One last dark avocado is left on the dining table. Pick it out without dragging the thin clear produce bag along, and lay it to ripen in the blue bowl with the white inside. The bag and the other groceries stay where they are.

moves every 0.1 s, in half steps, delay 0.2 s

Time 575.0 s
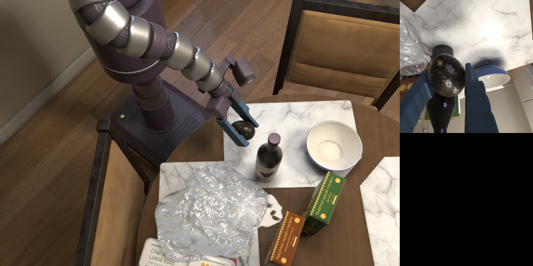C566 R521771376554580474544500590059e437665390

R601488519
R601492505497502497500
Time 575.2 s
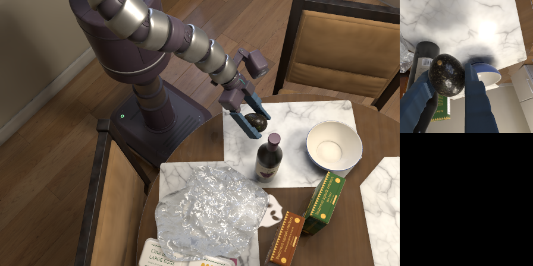C566 R534770383554580474544499590059e455663395

R604492491
R600496480495502497500
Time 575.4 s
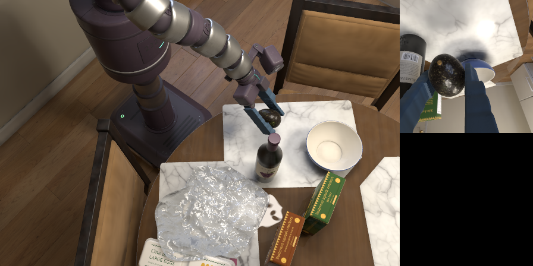C566 R545770384554580474545499590059e468660400

R601498475e633492545
R600502470497502497500e620510543
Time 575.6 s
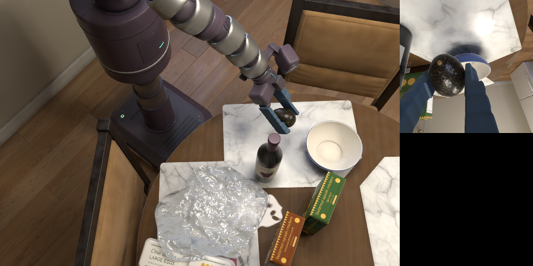C566 R556770383554580474545499589059e481659405

R599512468497504497500e604534545
R593514468
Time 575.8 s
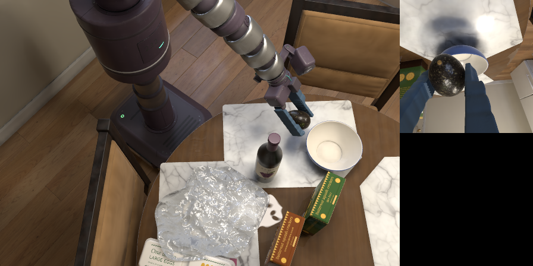C566 R564770380555579473545500589059e488658407

R582510468496502495500
R561506474
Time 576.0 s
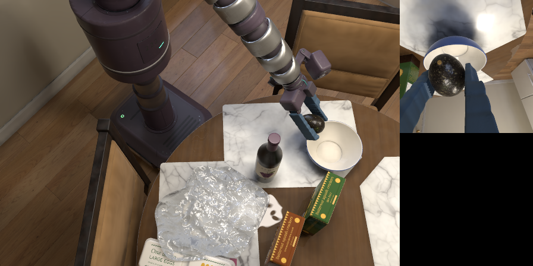C566 R575773378554579472546499589059e500661412

R537502483
R521494492
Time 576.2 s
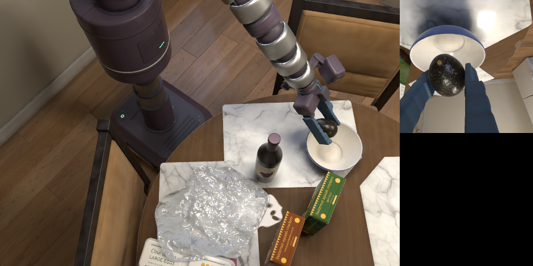C566 R585775375555579472547499588059e508666415

hold
hold
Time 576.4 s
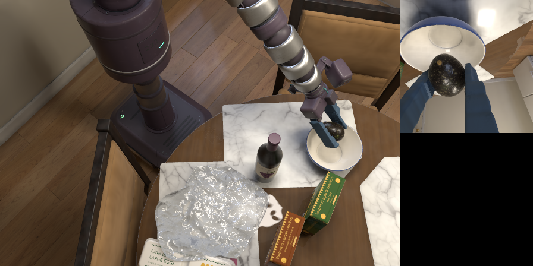C566 R589776373555578471547499588059e512669416

hold
R498496499
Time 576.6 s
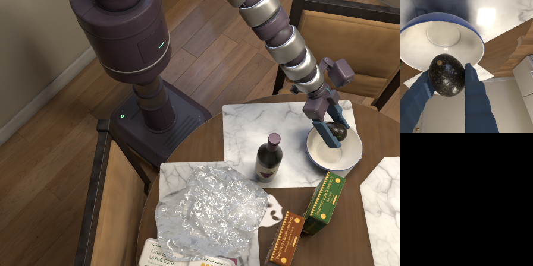C566 R590776373556578471547499588059e512670416

R498496499498502501500
R498504499
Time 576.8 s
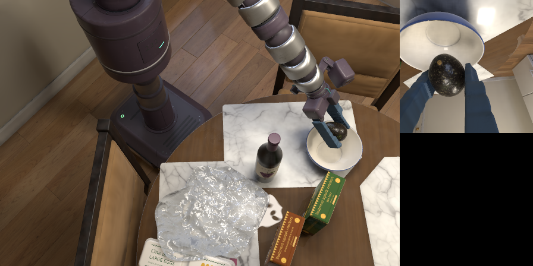C566 R590776373556578471547499588059e512670417

R496516495e502526508
R498536492e501554518
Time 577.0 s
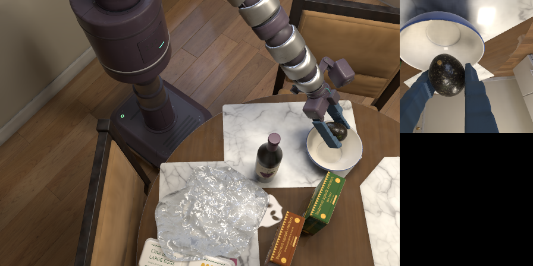C566 R590776372556578470548500588059e513669416

R499556488e509582531
R499568482e514598534
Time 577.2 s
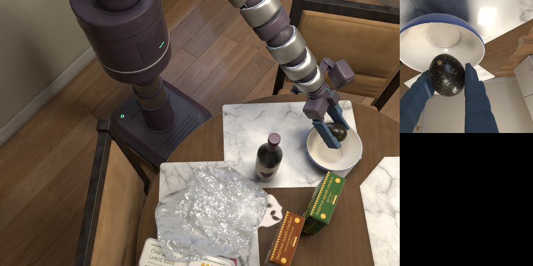C566 R590778372555578470547500588059e513672417

R499562484e514590529
R501552489e510576522
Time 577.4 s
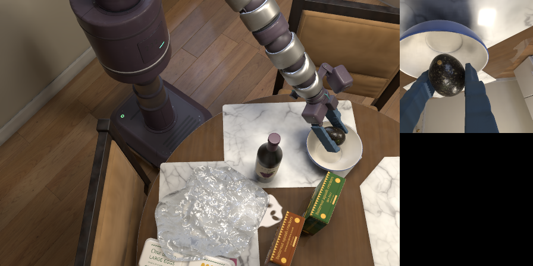C566 R590785371555578470548500588059e514680420

R503540497498502499500
R501528498
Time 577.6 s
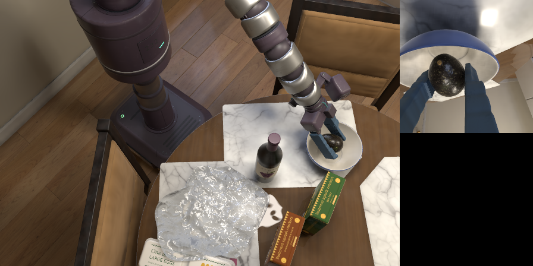C566 R590792368555578470548500588059e515690422

R499516498
R499506498
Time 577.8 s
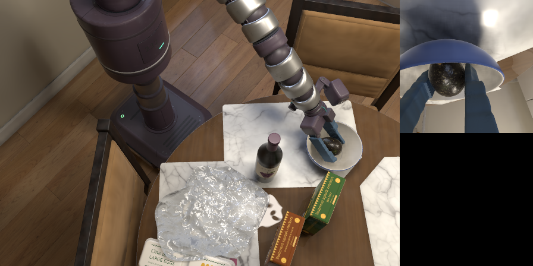C566 R591798368555578470548501588059e516698424

R498500501
hold
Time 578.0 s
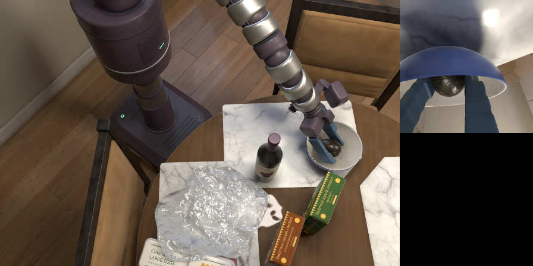C566 R591800368555578469548501588059e516700425

hold
hold
